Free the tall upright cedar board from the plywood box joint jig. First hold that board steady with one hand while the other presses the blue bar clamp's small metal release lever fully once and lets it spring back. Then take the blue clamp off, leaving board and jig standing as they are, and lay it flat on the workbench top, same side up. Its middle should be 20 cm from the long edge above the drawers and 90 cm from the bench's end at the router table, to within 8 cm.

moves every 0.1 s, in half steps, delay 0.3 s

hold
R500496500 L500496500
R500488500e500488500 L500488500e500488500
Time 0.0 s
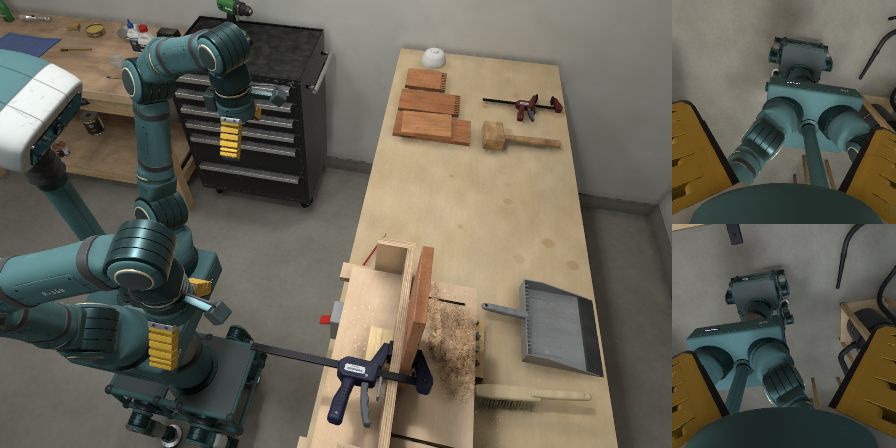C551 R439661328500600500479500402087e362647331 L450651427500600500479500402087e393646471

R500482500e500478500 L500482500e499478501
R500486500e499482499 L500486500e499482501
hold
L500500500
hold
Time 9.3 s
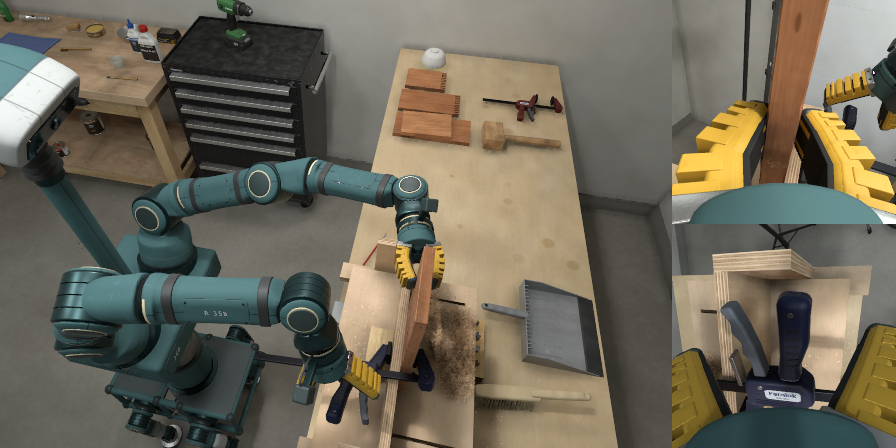C551 R498686311524590464404528504083e402654335 L535670355499500400400500501018e459690433

R411468501
R410472503
R408474502 L500500511
R408474502 L501500534
R407474503 L496500557499498504500
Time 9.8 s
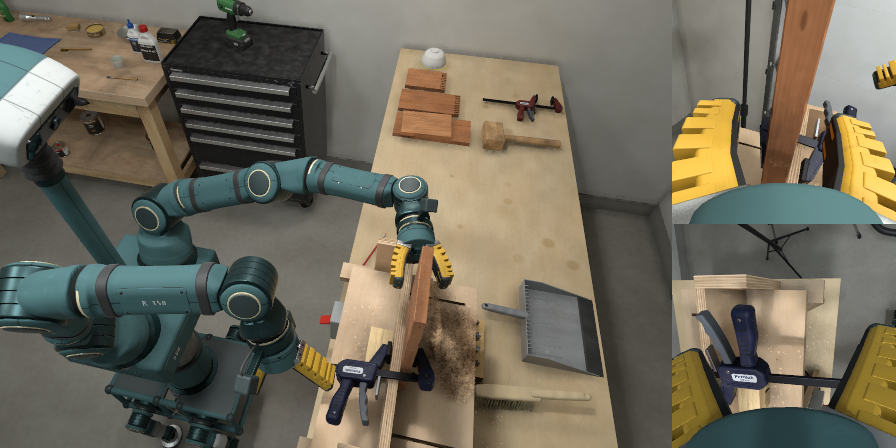C551 R478676311525590464404528504083e383646333 L535670355499500400400500501057e459690434

R407474503 L484500573496498510500
R410474503 L468498563494500519500
R408474502 L453500535492500529500e460444572
R411474501 L442502509491500536500e455446557
R414476498 L438504499490500537500e458454548
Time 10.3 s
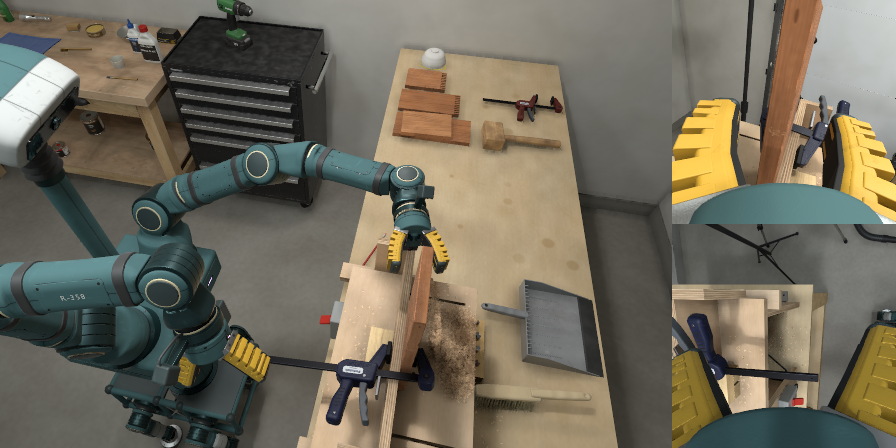C551 R456670312525590464404528504083e359644330 L534670363500499400400498500057e457683446

R425478501 L443506499488500539500
R445484503500500503500 L448510497487500537500
R466490501 L452514493487500537500
R487496499 L457516487488500539500
L463520481488500539500
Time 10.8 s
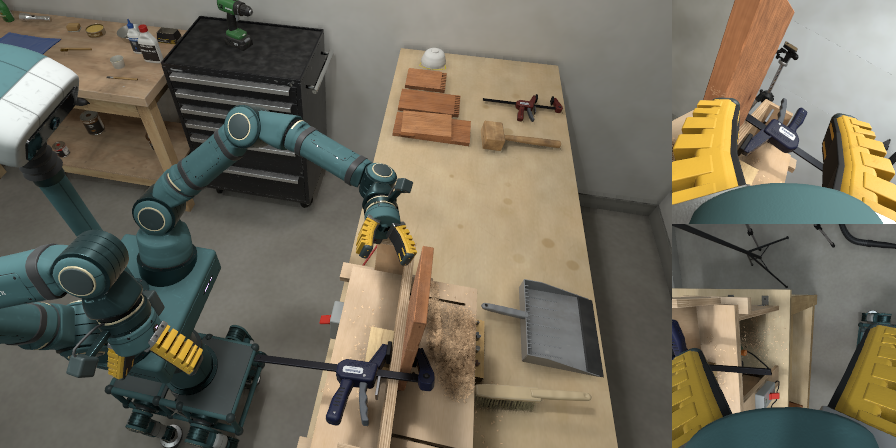C551 R432663312525590464404528504083e339647327 L521670370502491400405470501057e446671462

R500500500 L467524480488500536500
L472530477488500536500
L478534474490498537500
L479538467488498539500
L485540464487500537500
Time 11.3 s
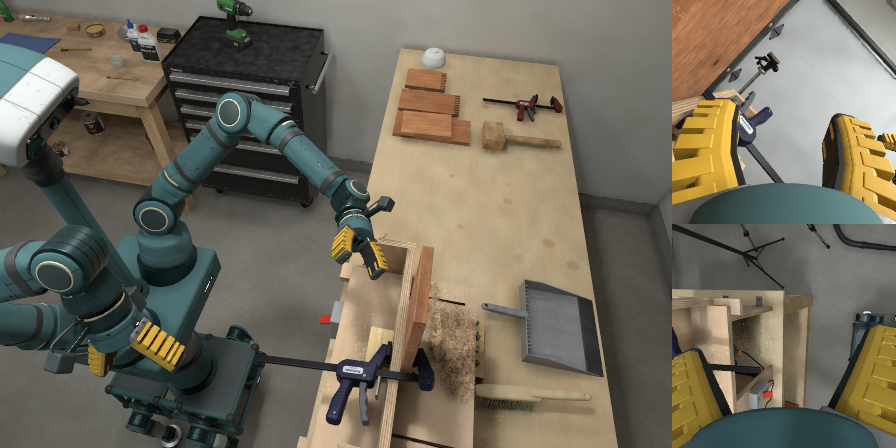C551 R426661313524590464404527504083e336648327 L508675366508480402423436506057e441667468

L489544462488500539500
L492546462490500537500
L487546461488498536500
L489546459487498537500
L490546461488498539500
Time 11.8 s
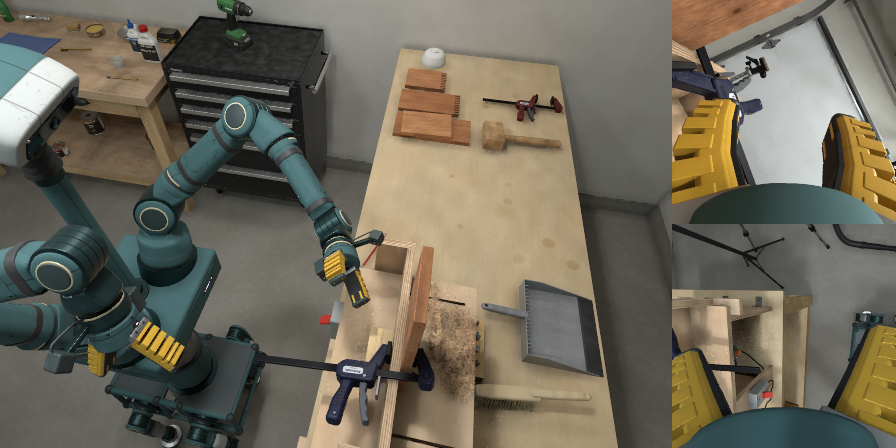C551 R426661313524590464404527504083e336648327 L504684359516475405446417513057e445671467

L492546462490500537500
L493542458488500536500
L498538446488498536500
L502526442491498527500
L508508447496500516500
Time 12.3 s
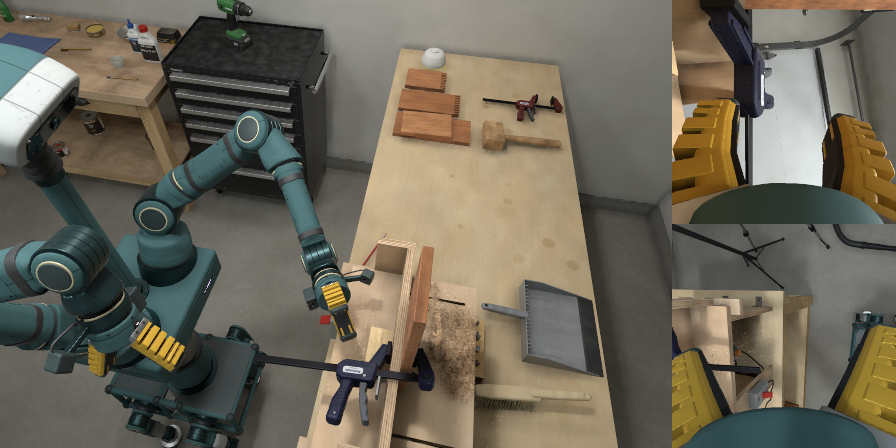C551 R426661313524590464404527504083e336648327 L501698347527473408481405523057e452678461

L509498464
L505496486
hold
hold
L500500500
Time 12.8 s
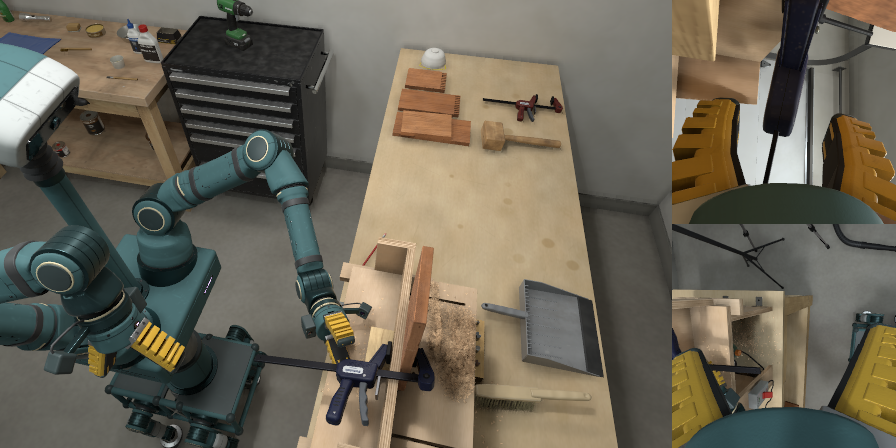C551 R426661313524590464404527504083e336648327 L501703335533473410500404529057e457684451

L504498493
L508494480500498497500
L512492470
L513490466501498499500
L510494474501500499500
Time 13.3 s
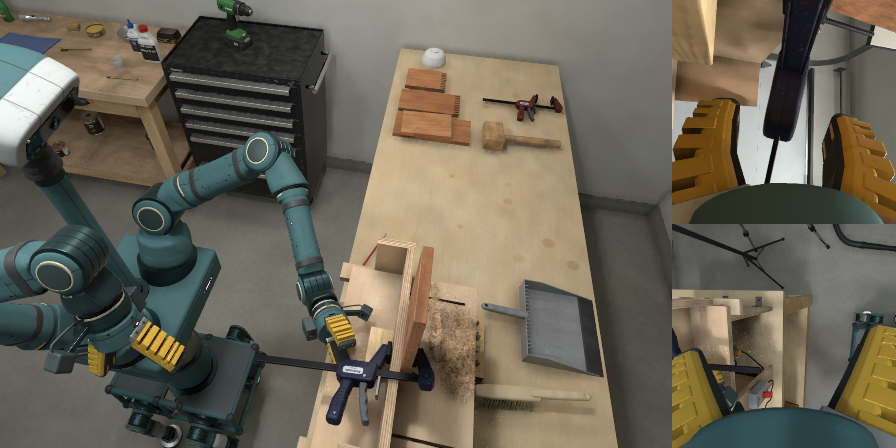C551 R426661313524590464404527504083e336648327 L502702333533473410500404529057e457684450

hold
hold
hold
hold
L500500500500498500460
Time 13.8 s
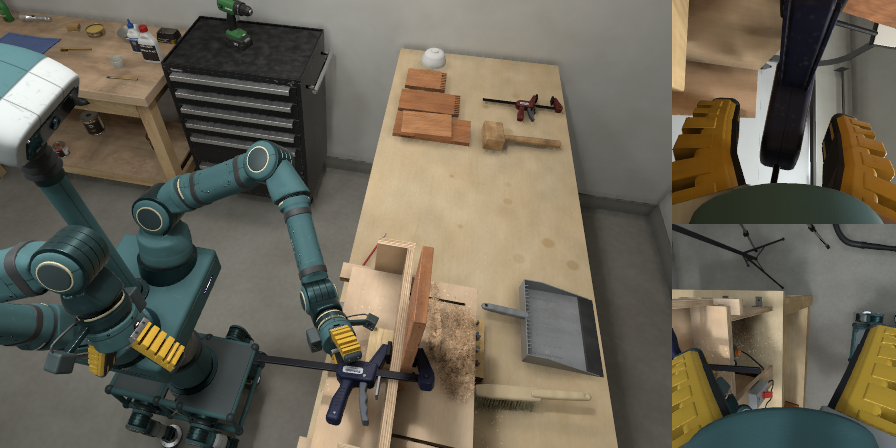C551 R426661313524590464404527504083e336648327 L505701327533473410498404528057e458686445

L500500500500498500460
L500500500501500499460
hold
L500500500500500500460
L500500500500500500490
L500496497500502503491
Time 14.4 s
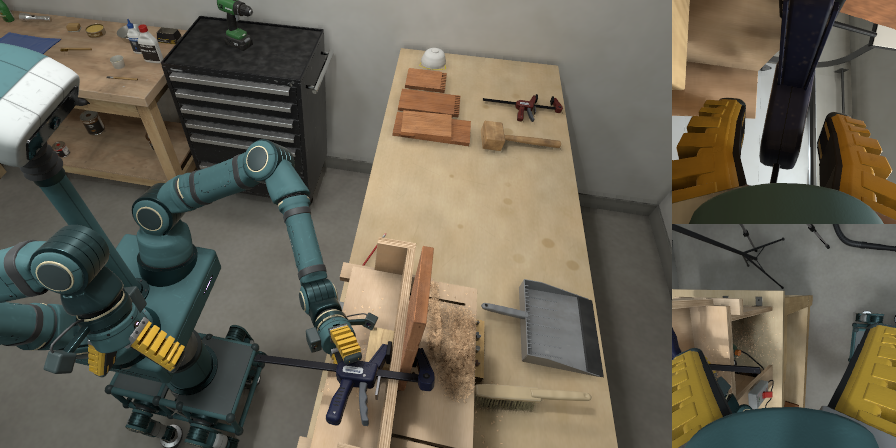C551 R426661313524590464404527504083e336648327 L505701327534473410498404528052e458685445

L500488497500504508491
L500480500503504514492
L499474501505504513492
L497470500507504510491
L498472496510502504492
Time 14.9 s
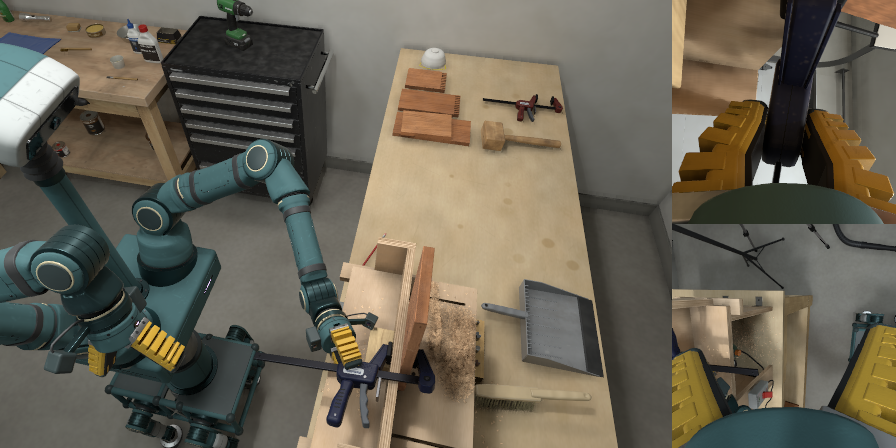C551 R426661313524590464404527504083e336648327 L504700327534474409501404528023e457685445

L500470492513500498492
L500474489515498495492e487482496
L499472480517498494500
L500474462515500495500
L495476441515500495500
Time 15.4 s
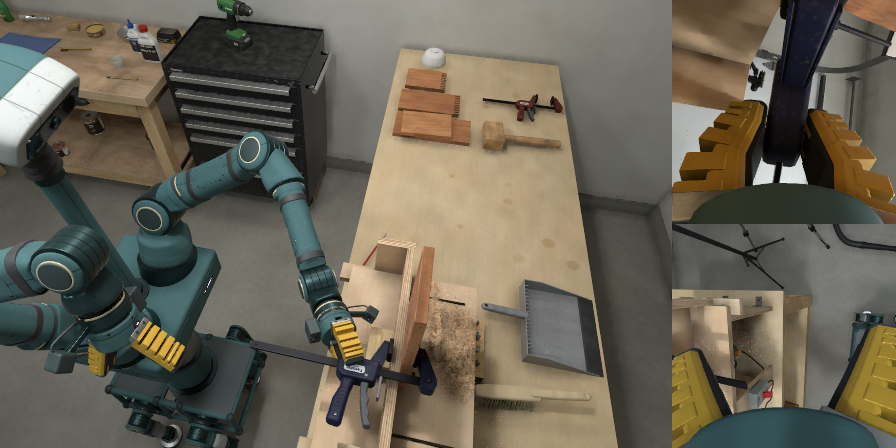C551 R426661313524590464404527504083e336648327 L504694326533483407508403521023e454679446

L491484428515500495500
L485486425515500495500
L485490440513498495500
L490494458508498497500
L495496482
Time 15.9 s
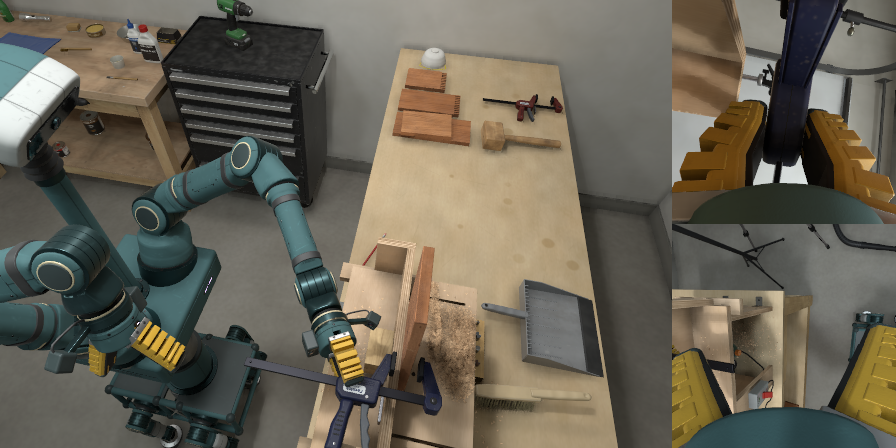C551 R426661313524590464404527504083e336648327 L504687314533497406504400504023e452677436

hold
hold
hold
L475496504500502497500
L448492509
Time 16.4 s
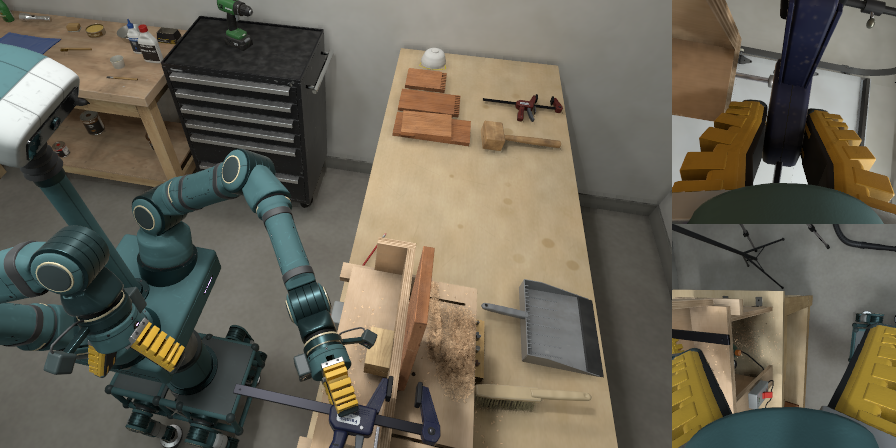C551 R426661313524590464404527504083e336648327 L501686305534503406503400498023e449676427

L418486517e437426512
L403486527501500499500e426422521
L411488551e428428542
L434490576503500497500e443442564
L472494597e466462583
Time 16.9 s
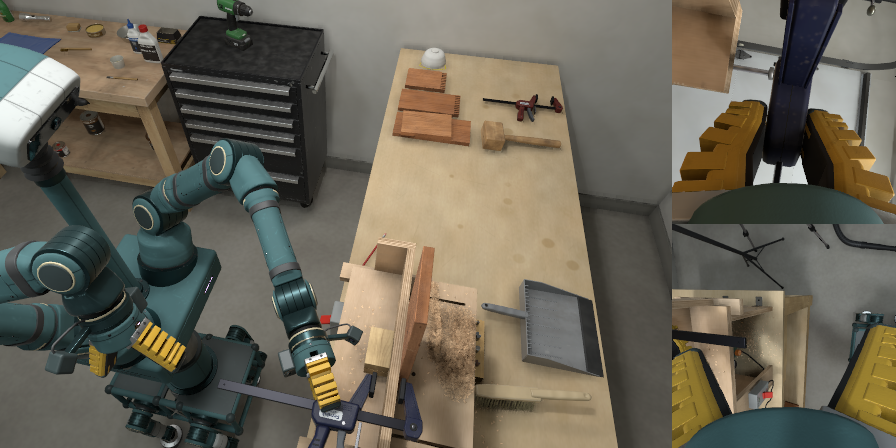C551 R426661313524590464404527504083e336648327 L492685307533503406502400498023e441667428

L502496609e483480591
L522500611e492494594
L525500608e489498588
L527500608
L528498611
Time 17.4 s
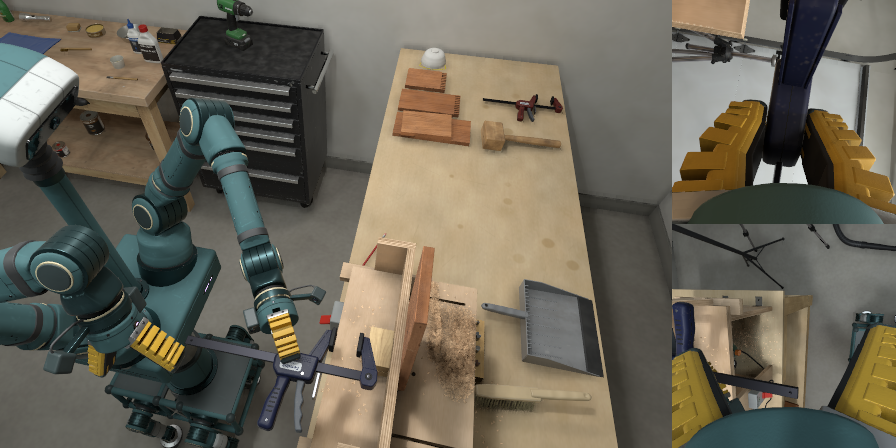C551 R426661313524590464404527504083e336648327 L479683328534504406501400496023e428654446

L528498611
L528500611
L529500609
L529500609500498500500
L530502611500496500500
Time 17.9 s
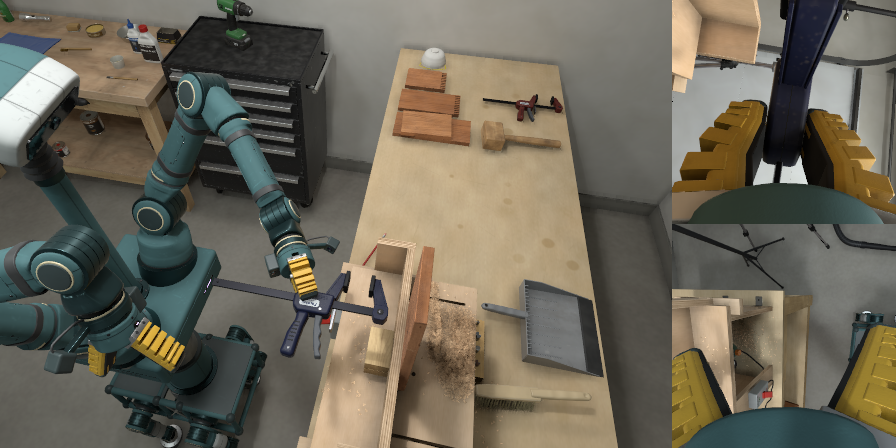C551 R426661313524590464404527504083e336648327 L485683357533504406501400496023e422652467

L530506611500494500500
L532508612501492501500
L533512611501490501500
L535514609501488501500
L536516611503484503500
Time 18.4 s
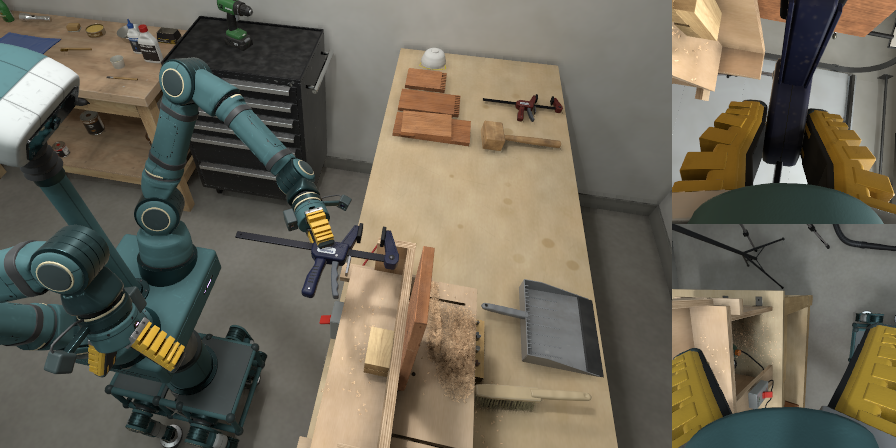C551 R426661313524590464404527504083e336648327 L492684386536504407502400496023e411650476

L536518608503482503500
L537522609503480503500
L535522606503480503500
L533522605504480504500
L535520606504480504500
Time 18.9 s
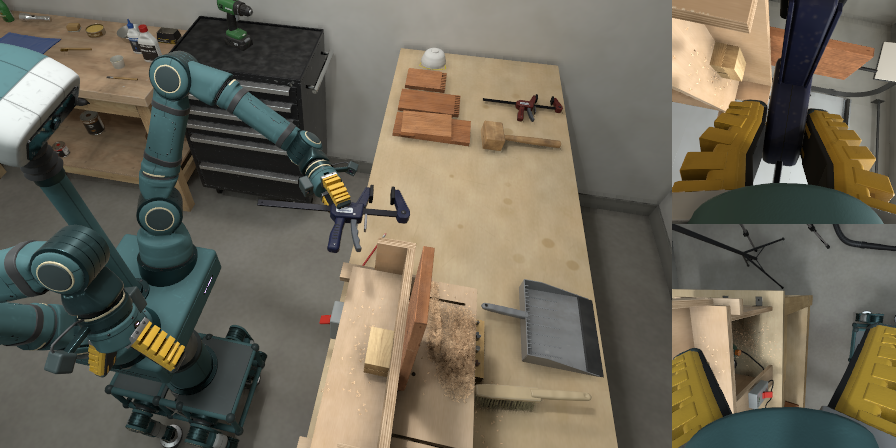C551 R426661313524590464404527504083e336648327 L501688415547508412506400494023e405649480

L536522605503480503500
L539528605503478503500
L543534601504478504500
L545542595504478504500
L550548590504478504500e533528529
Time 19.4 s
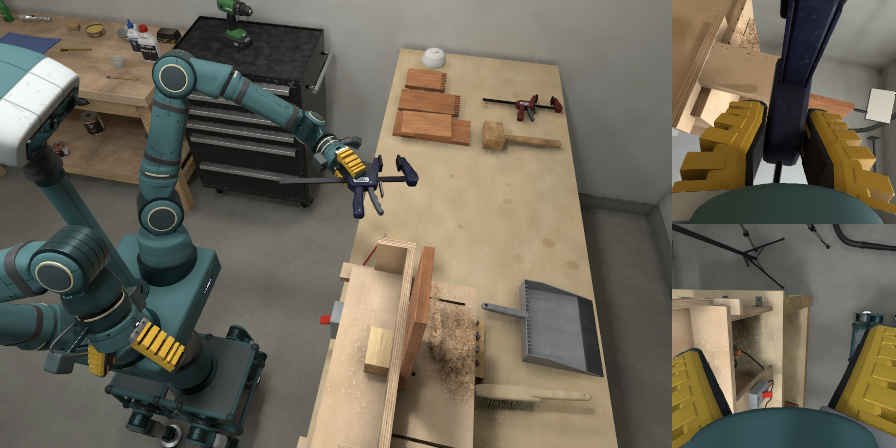C551 R426661313524590464404527504083e336648327 L511694443561512422511401493023e405650483

L555558582504478504500e541534533
L558564573504478504500
L561570563503478503500
L563576556503478503500
L564578546504478504500
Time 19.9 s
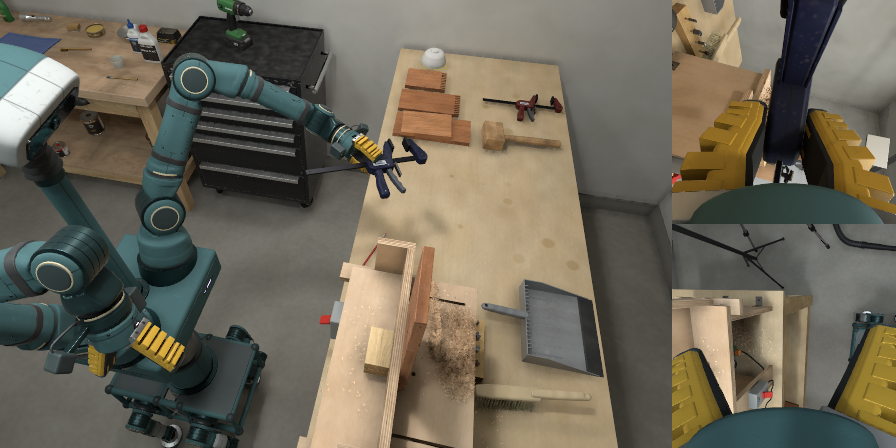C551 R426661313524590464404527504083e336648327 L522704465573518434516402492023e413657490

L565582542504478504500
L563582538504480504500
L563586538504480504500
R500500500 L566584538503480503500
L566582538503480503500
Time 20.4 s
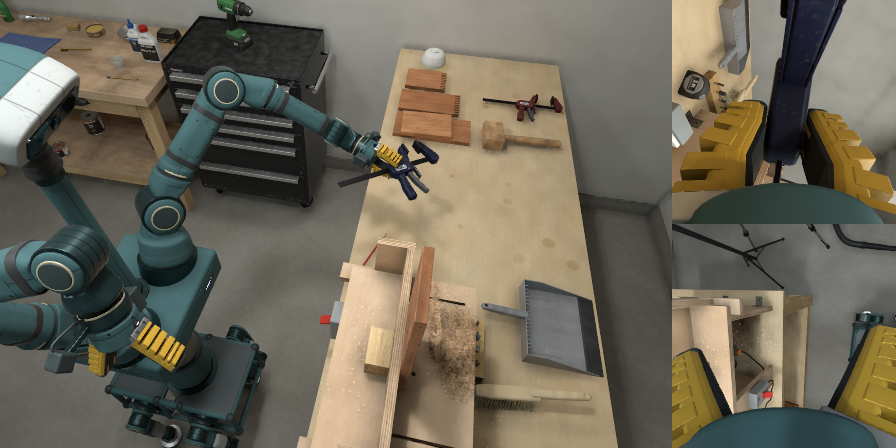C551 R426661313524590464404527504083e336648327 L540726482585523452523403492023e428670496

L566582538504478504500
L565582536506478503500
L560582532504482501500
L553584531503484503500
L545580525503486503500
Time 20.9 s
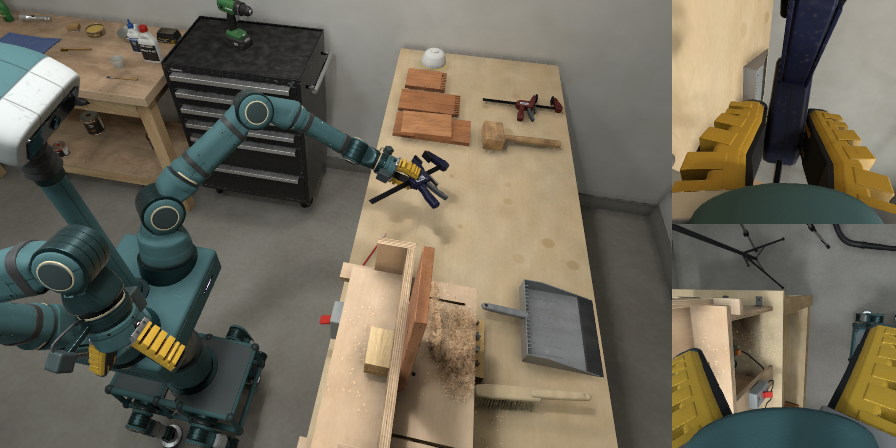C551 R426661313524590464404527504083e336648327 L558749492591529469528404494023e443689498

L536578520503490500500
L527578512503494500500
L520576511
L516570507501498499500
L511566505
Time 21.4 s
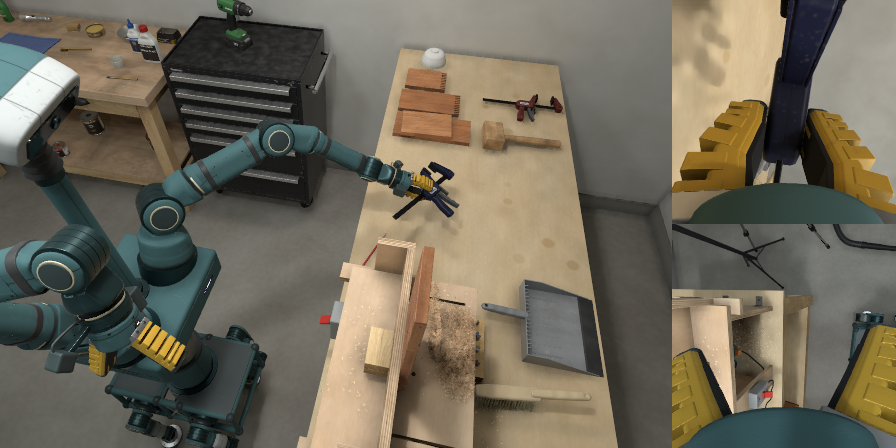C551 R426661313524590464404527504083e336648327 L571771500593532482532405495023e454711495

L509556503
L506544500
L503524500
hold
hold
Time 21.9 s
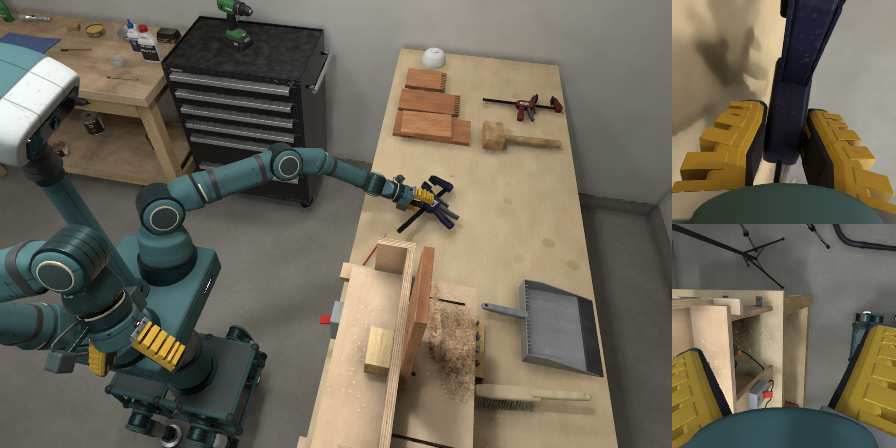C551 R426661313524590464404527504083e336648327 L574790503593532484532405495023e458731492

hold
hold
L501502499
L500506500
L500508500
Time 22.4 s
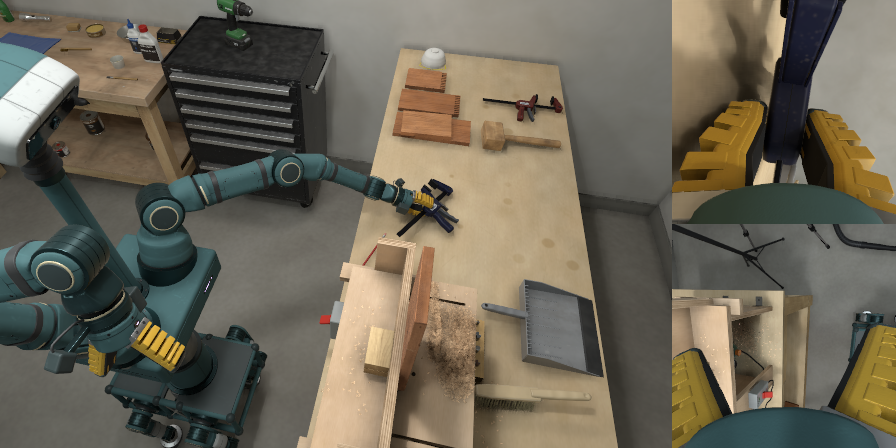C551 R426661313524590464404527504083e336648327 L575793503593532484532405495023e459735491

L500508500
L500508500
L500508500
L500496500
hold
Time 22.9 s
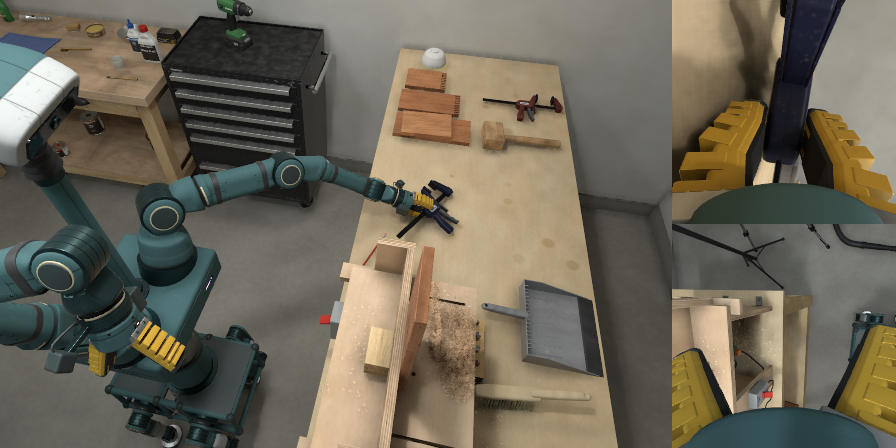C551 R426661313524590464404527504083e336648327 L575795502593532484532405495023e459736491

hold
hold
hold
hold
L500498500501500501540
L500496500501500501540
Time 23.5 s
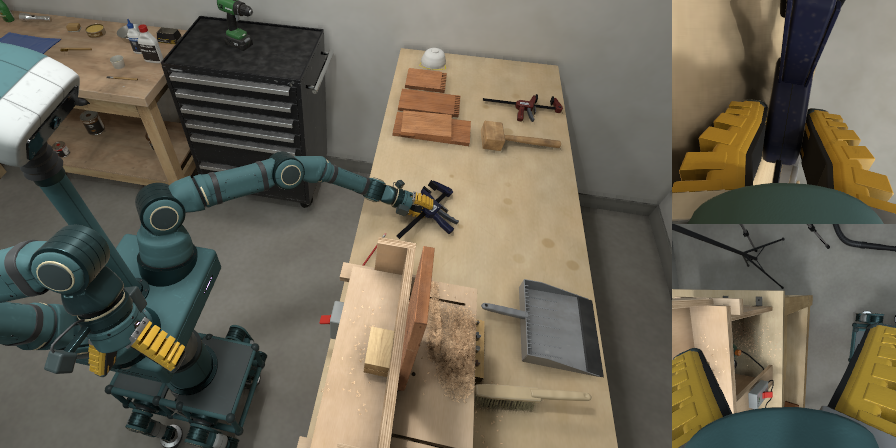C551 R426661313524590464404527504083e336648327 L575795502593532484532405495023e459736491

L500494500500500500540
L500490500500500500540
L500488500500500500530
L496494502
L494498503502500516500
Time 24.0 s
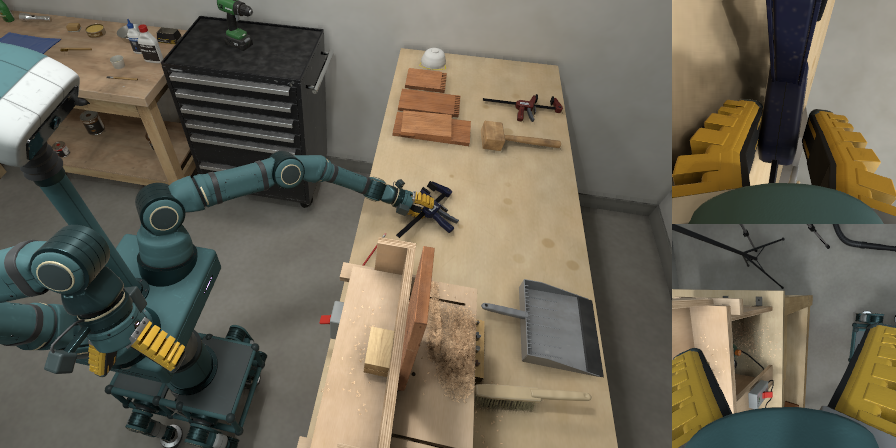C551 R426661313524590464404527504083e336648327 L575794502593532484532405495040e459736491

L494498503504500528500
L493502502505498532500
L493502502505498532500
L492502500507500534500
L490500502505500532500
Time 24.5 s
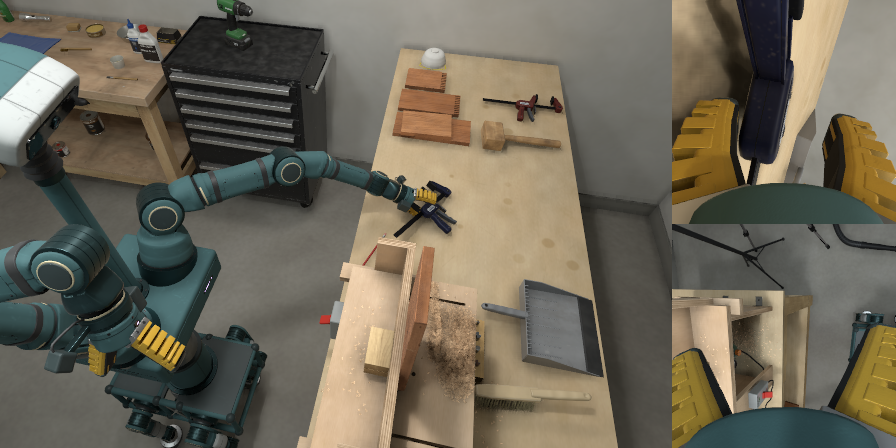C551 R426661313524590464404527504083e336648327 L575792503590541484541409494058e460731489

L489498500503498520500
L487498502
L486498503
L482502505
L473498505
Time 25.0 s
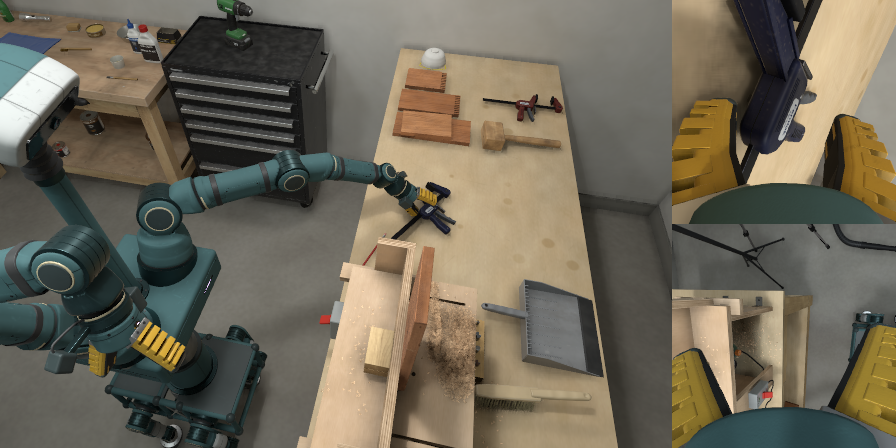C551 R426661313524590464404527504083e336648327 L572792503576564487563423490060e464727480

L459494508
L451472509
L445452509
L449432507
L456420506
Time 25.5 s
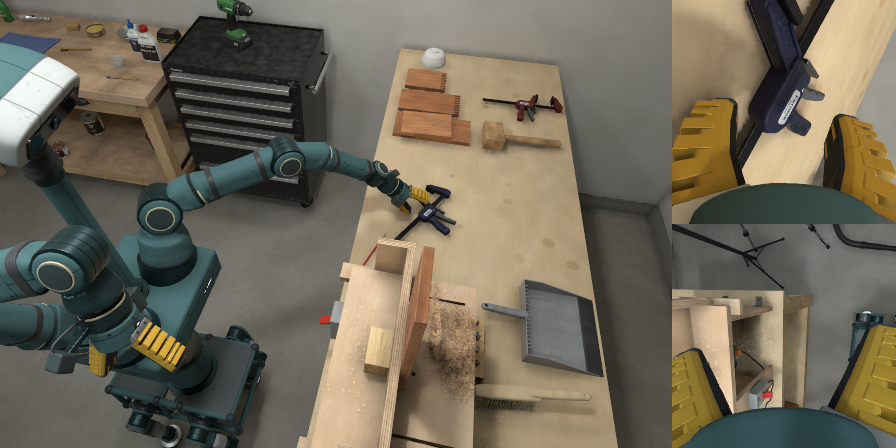C551 R426661313524590464404527504083e336648327 L566791504576564488563423490059e461717484

L462418505
L465422505
L470436505e476442488
L479454505
L490474502
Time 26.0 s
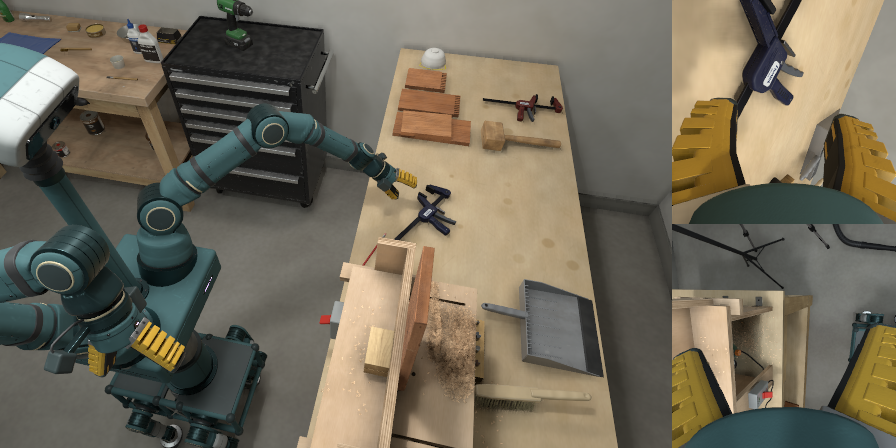C551 R426661313524590464404527504083e336648327 L553772506576563488563423490059e451694490

hold
hold
hold
hold
hold
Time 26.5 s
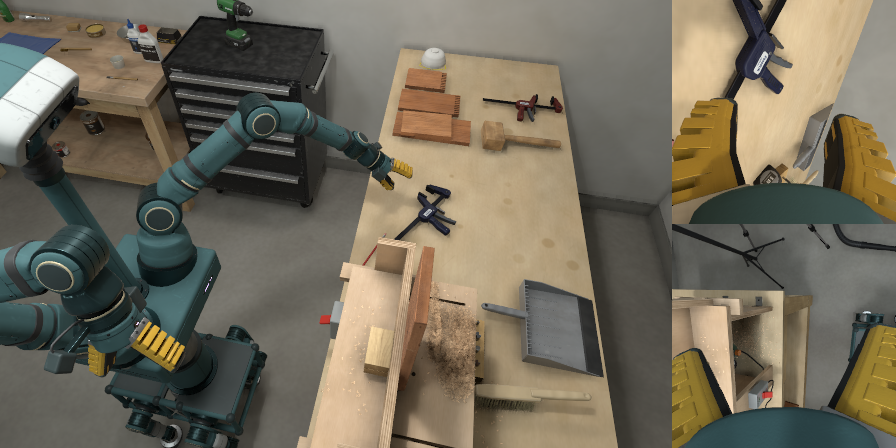C551 R426661313524590464404527504083e336648327 L549763507576564488563423490059e447684488

hold
hold
hold
hold
hold
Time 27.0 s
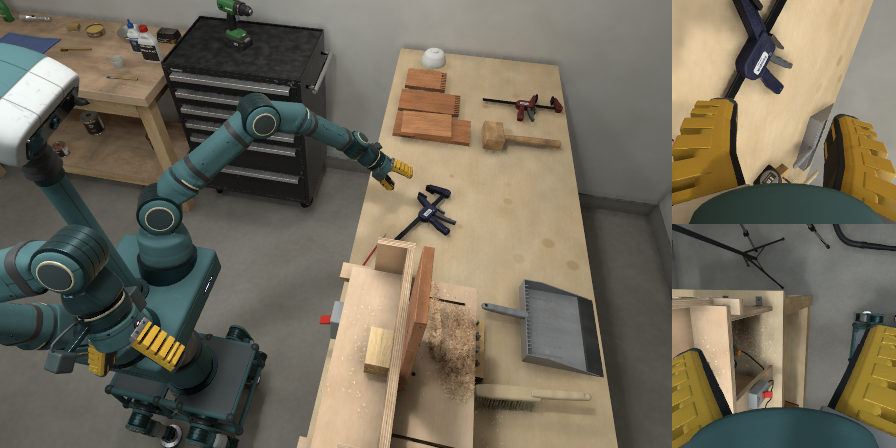C551 R426661313524590464404527504083e336648327 L549763507576564487563423490059e447685488

hold
hold
hold
hold
hold
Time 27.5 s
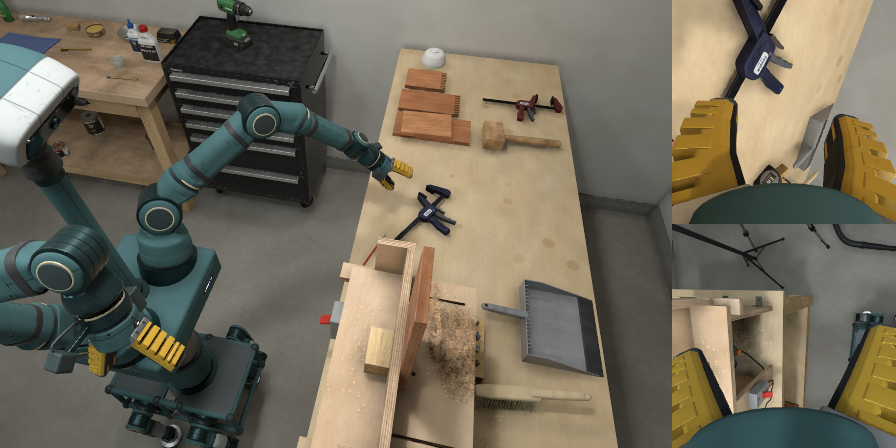C551 R426661313524590464404527504083e336648327 L549763507576564487563423490059e447685488

done
